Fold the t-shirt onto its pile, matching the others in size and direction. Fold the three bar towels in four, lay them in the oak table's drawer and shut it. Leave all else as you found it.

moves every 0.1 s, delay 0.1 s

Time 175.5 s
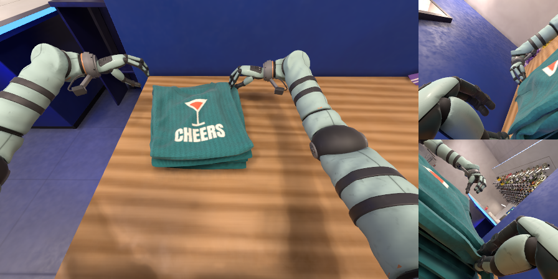C553 R522578369444582512420442517000t513532606i519543606m503541605e569563290 L444563357557578525429562468034t513485604i518438605m504437605e389559271 E500536

L496498499497491503500
L496498499497490503500t500502500i500497500m500498500e495501494
L496498498498489503500
L496499498498489504500
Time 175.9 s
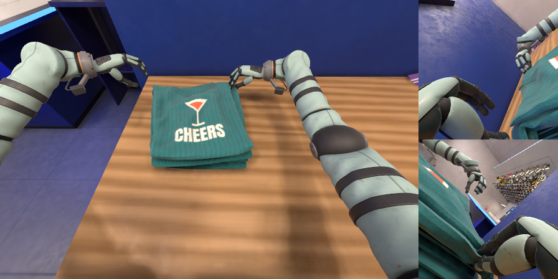C553 R522579369444582512420442517000t513532606i519543606m503541605e569563290 L442563357549582530432557455037t513486604i518436605m504436605e386559267 E500536

L496499499497488504500
L497499500496487505500
L498499499496487505500
L498498499497487504500t500503500i500498500m500497500
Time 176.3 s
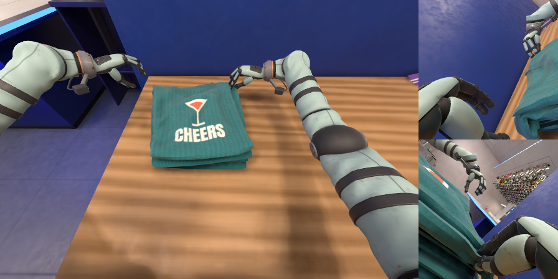C553 R522579369444582512420442517000t513532606i519543606m503541605e569563290 L440564357537587534438550439039t513486604i518435605m504435605e382552263 E500536

L498499499497487505500
L499499499496487505500t500502500i500498500
L500499499495487504500
L500500499494487503500
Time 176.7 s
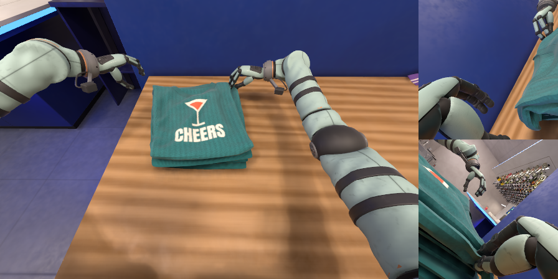C553 R522579369444582512420442517000t513532606i519543606m503541605e569563290 L439564358524591534449542425043t513489604i518433605m504432605e380545262 E500536

L501501500493487503500
L501502500493487503500t500503500i500497500m500498500
L501504500494487503500m500497500
L501505500494487503500t500503500i500497500
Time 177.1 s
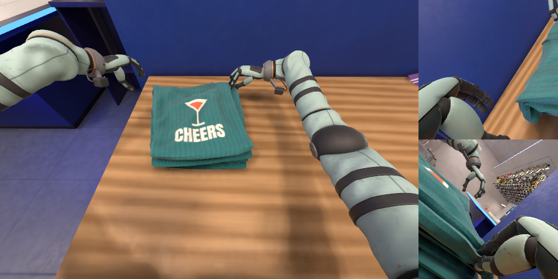C553 R522579369444582512420442517000t513532606i519543606m503541605e569563290 L439566358513595528464531412047t512490604i518431605m504431605e382541265 E500536

L501505500494487502500
L501506500494488502500
L501507501494489503500
L501508501494489503500
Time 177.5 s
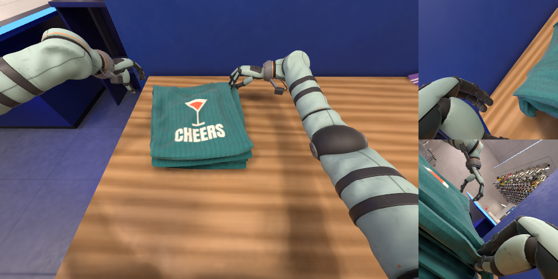C553 R522579369444582512420442517000t513532606i519543606m503541605e569563290 L439570358505598521480522404049t512492604i518430605m504430605e386541269 E500536

L501509500494489501500
L502511500494490501500
L503513501495491501500
L503514501496492500500
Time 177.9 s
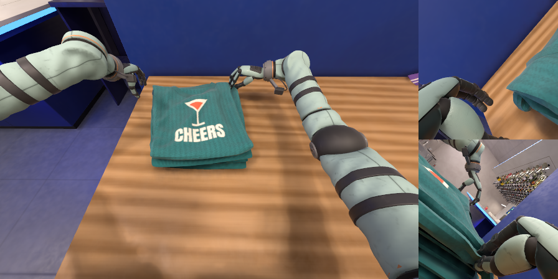C553 R522579369444582512420442517000t513532606i519543606m503541605e569563290 L439576359501599513495513401049t512492604i518430605m504430605e389541273 E500536

L503515501496493500500
L502513501496494500500e510502509
L502506500
hold
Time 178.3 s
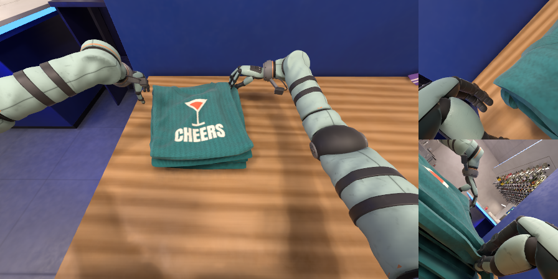C553 R521578369444582512420442517000t513532606i519543606m503541605e569563290 L440581359501600508503508400049t512492604i518430605m504430605e392542275 E500536

hold
hold
L501499497500499501500
R500499497 L503499496
R500498497 L504498495500499500500
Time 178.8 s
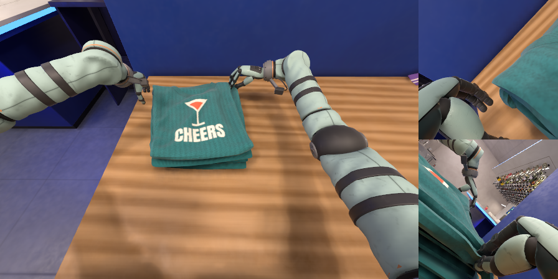C553 R522578369444582512420442517000t513532606i519543606m503541605e569563290 L441581359500600508504508400049t512492604i518430605m504430605e392542275 E500536

R500497497 L504498495
L504498495500499500500
R500497497 L505498495500498500500
L506499496
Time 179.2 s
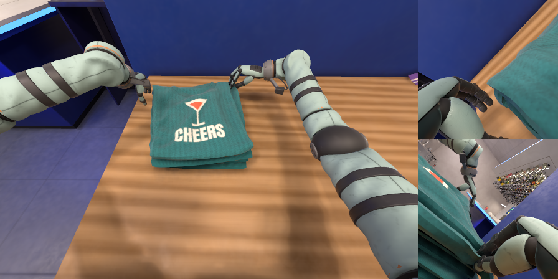C553 R522578369444582512420442517000t513532606i519543606m503541605e570563290 L443581357500600508506508400049t512492604i518430605m504430605e393541275 E500536

R501497497 L507499496
L507498497
R501498497 L507498498
L507499499500501500500
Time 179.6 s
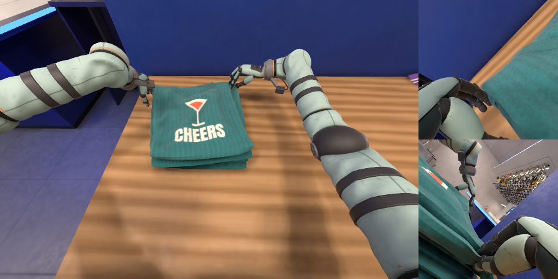C553 R522578369444582512420442517000t513532606i519543606m503541605e570563290 L445581356500600508507508401049t512492604i518430605m504430605e394541276 E500536

R502498498 L508499499
R502498498 L508498499
R502498497 L507498500
R502498497 L507498501500501500500
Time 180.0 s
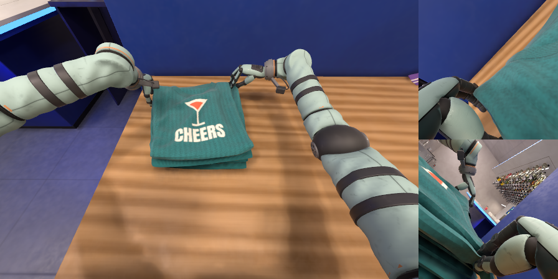C553 R522578369444582512420442517000t513532606i519543606m503541605e570563290 L449581356500600507506507400049t512492604i518430605m504430605e396542278 E500536

R503498497 L508498502
L508498502
R502498497 L508499502500501500500
R502498497 L507499502
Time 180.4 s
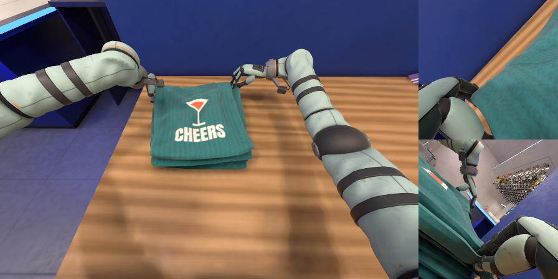C553 R523578369444582512420442517000t513532606i519543606m503541605e570563290 L452581358500600507505507400049t512492604i517429605m504430605e398542280 E500536

R502498497 L507498503
R502499498 L506499503
R502499498 L505499502500501500500
L504499500
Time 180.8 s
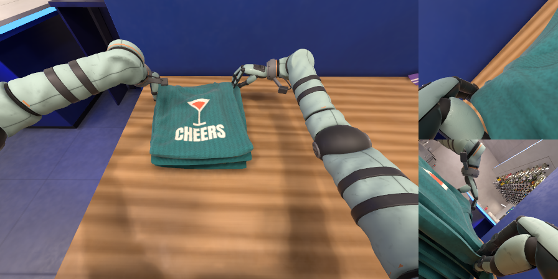C553 R524578369444582512420442517000t513532606i519543606m503541605e571562290 L454581359500600507504507400049t512492604i517430605m504430605e400542281 E500536

Li502499500
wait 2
Li503499501
L503499500
R501499497 L504499500
R501499498500499500500i495471482 L506499501
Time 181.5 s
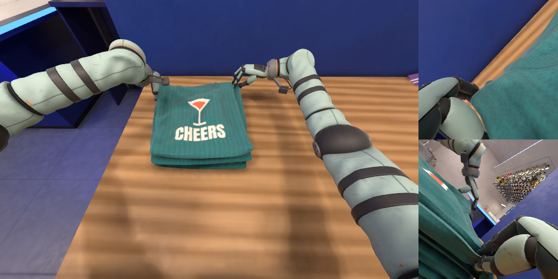C553 R525577369444582512420442517000t512532606i519543606m503541605e571563290 L454581360500600507504507400049t512492604i517430606m504430605e401542282 E500536

R501499498 L506500501i503499500
R501499497500500500500 L505500500
hold
Li503500500
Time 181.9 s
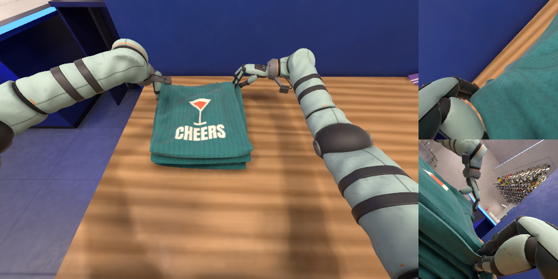C553 R525577369444582512420443517000t513532606i519543606m503541605e571562290 L456581361500600507504507400050t512492604i518428606m504430605e402543282 E500536

R500499498
hold
Li502501500
Li501502500
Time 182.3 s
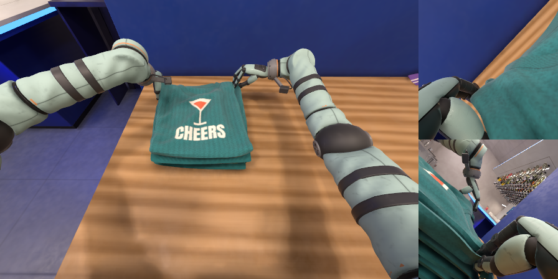C553 R525577369444582512420443517000t512532606i519543606m503541605e571562290 L456581361500600508504508400050t512492604i518428605m504430605e402543282 E500536

Rt506540475i496473484m502487492
Rt503525488i498486493m501495496
Rt501505497i499501498m501505499 Li501502500
Rt501497499i500507500m501508500 Li501503500
Rt501496499i502506499m500508500
Ri501506499m500506500
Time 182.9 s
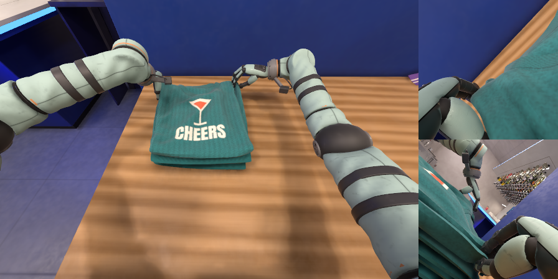C553 R525578369444582512420443517005t513531604i518548605m504548605e571562290 L456581360500600507504507400050t512492604i519428605m504430605e402543282 E500536

Rt500497500i500502500m500502500 Li500503500
Rt500499500
Rt500497500i500502500m500502500
Rt500496500i500502500
Rt500493500i500505500m500505500 Li500503500
Rt500493500
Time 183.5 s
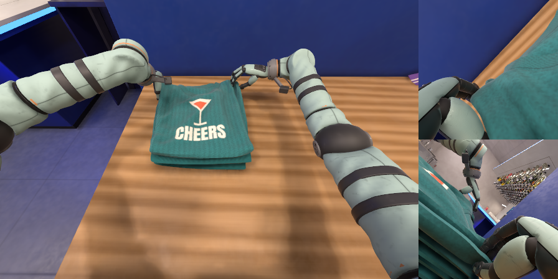C553 R525578369444582512420443517012t513527604i518552605m504552605e571562290 L456581360500600507504507400050t512492604i518429605m504430605e402543282 E500536

Rt500493501
Rt500493501
Rt500490501i500503500m500503500
Rm500503500
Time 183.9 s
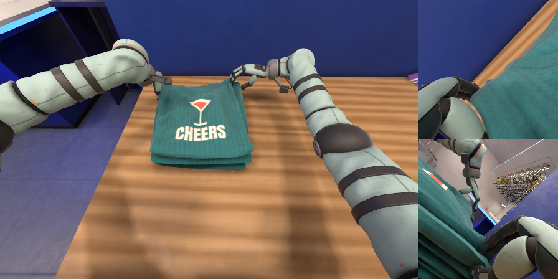C553 R525577369444582512420443517020t513523604i518556605m504556605e571562290 L456581360500600507504507400049t512492604i518431605m504430605e402543282 E500536

Rt500491501
Rt500491501
R505499497500500499500 L501498499
R512497496500500498500 Li500500499
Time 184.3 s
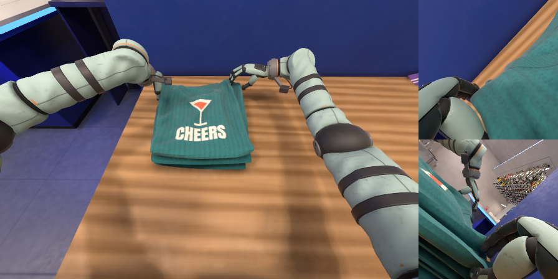C553 R526577369444582512419443517028t513518604i518558605m504558605e571562290 L456581360500600507504507400049t512492604i518431605m504430605e402543282 E500536

R516494496499501497500t500497501i500501500 Li500499500
R516491495499502496500t500504500
R514488494499503495500i500501500m500501500
R513484494498505493500
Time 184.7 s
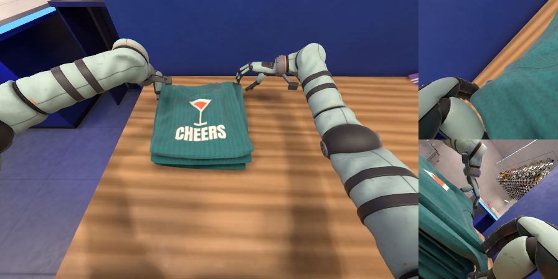C553 R532574368450586512417448520029t513517605i518559605m504559605e576562289 L456581360500600507504507400049t512492604i518430605m504430605e402543282 E500536

R512482494497506492500i500501500m500502500 L496499498i500499500
R510480494497506492500 L487498498500502500500
R508479495498507492500i500501500 L481496496501503500500
R507479495498508492500 L478494495501503499500
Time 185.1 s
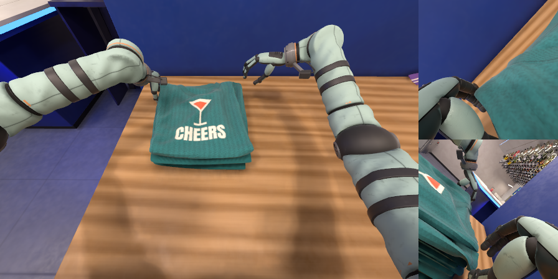C553 R537567366462592513413460530029t513518605i518560605m504560605e582560288 L451581360500600508501508400050t512492604i518430605m504430605e398542279 E500536

R507480495497508493500 L480489494501505499500
R507481495496509494500 L482480493501507500500
R506481494496509494500 L485473491502509500500
R505481494497509494500 L489468490502509500500
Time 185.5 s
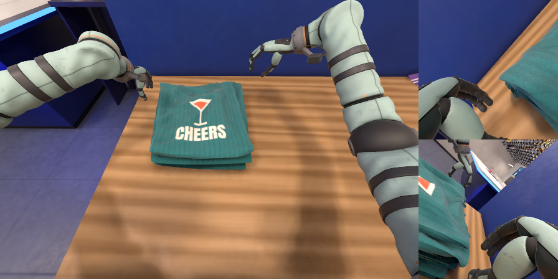C553 R541559365474596512415471544030t513518605i518560605m504560605e586555287 L443573357502599510491510401050t512492604i518429605m504430605e391539273 E500536

R504482494497509495500 L492466490502509500500
R504484494497509495500 L496467490502510500500
R503485494498508495500 L498470490501510500500
R502486494498507496500 L498472491501509500500
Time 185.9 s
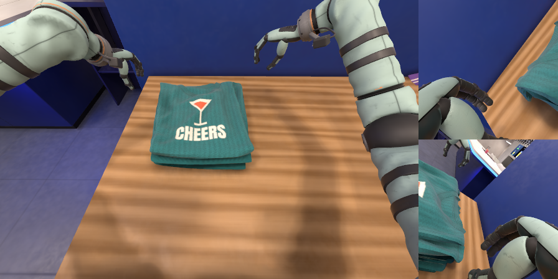C553 R543552363483598511420480556030t513518605i518560605m504560605e589550287 L441560353503599513476513404050t512492604i518429605m504430605e387534269 E500536

R501487495498506497500 L498475492501508499500
R500488496498505497500 L499478494501507499500
R500492496498504497500 L499484496501505500500
L499492497
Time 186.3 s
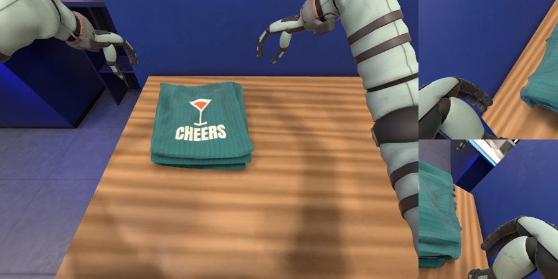C553 R543548361489599509424486563030t513518605i518560605m504560605e590546287 L440551351505599514466515407050t512492604i518429605m504430605e386532267 E500536

hold
R500498499 L501499499
hold
hold
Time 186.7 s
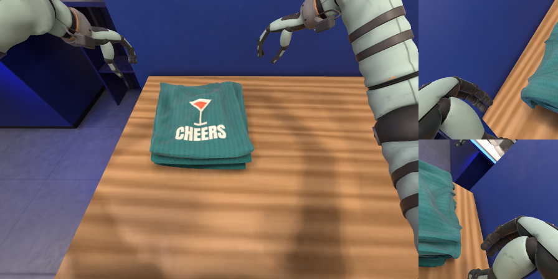C553 R543548361489599509424486563030t513518605i518560605m504560605e590546287 L440550351505599514466515407050t512492604i518429605m504430605e386532267 E500536

B499500500
B492498500
B478494500
B464491500
B454489501
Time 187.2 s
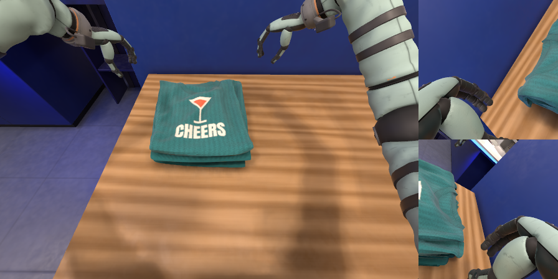C554 R543548360490599508424487563030t513518605i518560605m504560605e591545281 L440551350505599513466514407050t512492604i518429605m504430605e386531262 E500536

B448487501
B447486501
B452488501
B462491501
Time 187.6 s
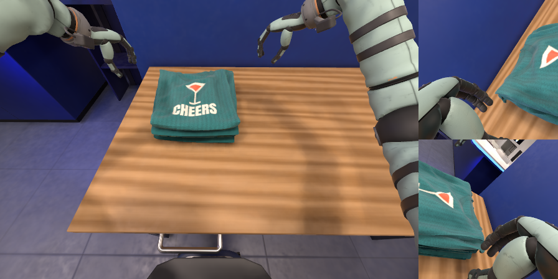C553 R543547361489599509424486563030t513518605i518560605m504560605e590546286 L440550351505599514466515407050t512492604i518429605m504430605e386532266 E500536

B474494500
B488496500
B495495500
B493488500
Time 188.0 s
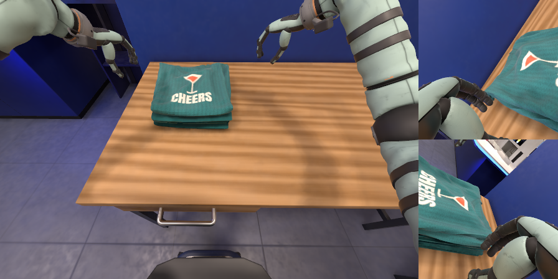C553 R543548362489599509424486563030t513518605i518560605m504560605e589546288 L440551352505599514466515407050t512492604i518429605m504430605e386532269 E500536

R502498497 B487479500
B481471500
B476464500
B472458501
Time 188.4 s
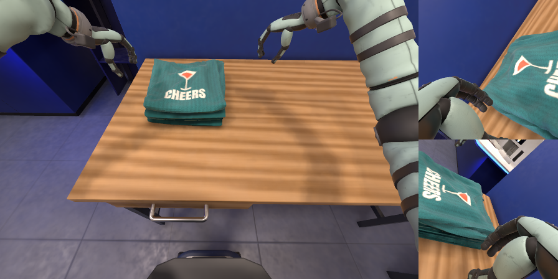C553 R544548360490599509424486563030t513518605i518560605m504560605e593546284 L441550350505599514466515407050t512492604i518429605m504430605e388531265 E500536

B468452501
B466448500
B464446500
B463445500
